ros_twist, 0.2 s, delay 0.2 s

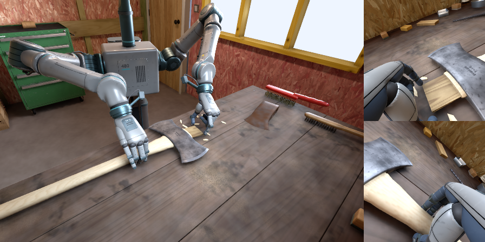R 615 -82 985, 0 0 -100, 96 28 0, 35, tips 10 18 122, 21 69 123, 4 67 123, -13 67 119, -28 100 99. L 547 159 985, 7 -37 -93, -98 -21 1, 36, tips 14 -9 115, 15 -87 115, 7 -34 80, -8 -30 70, -18 -31 62. Camera 1084 -144 1437, -76 33 -57, 37 93 4

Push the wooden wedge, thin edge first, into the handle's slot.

right_twist: {linear: {x: 0.000, y: -0.001, z: 0.000}, angular: {x: 0.00, y: 0.00, z: 0.00}}
right_gripper: {position: 0.020}
right_thumb: {thumb_x: 0.000, thumb_y: 0.000, thumb_z: 0.000}
right_index: {index_x: 0.000, index_y: 0.000, index_z: 0.000}
right_middle: {middle_x: 0.000, middle_y: 0.000, middle_z: 0.000}
right_ring: {ring_x: 0.000, ring_y: 0.000, ring_z: 0.000}
right_little: {little_x: 0.000, little_y: 0.000, little_z: 0.000}
left_twist: {linear: {x: -0.003, y: 0.003, z: -0.001}, angular: {x: 0.04, y: 0.01, z: -0.02}}
left_gripper: {position: 0.037}
left_thumb: {thumb_x: 0.000, thumb_y: 0.000, thumb_z: 0.000}
left_index: {index_x: 0.000, index_y: 0.000, index_z: 0.000}
left_middle: {middle_x: 0.000, middle_y: 0.000, middle_z: 0.000}
left_ring: {ring_x: 0.000, ring_y: -0.006, ring_z: 0.008}
left_little: {little_x: -0.001, little_y: -0.004, little_z: -0.005}
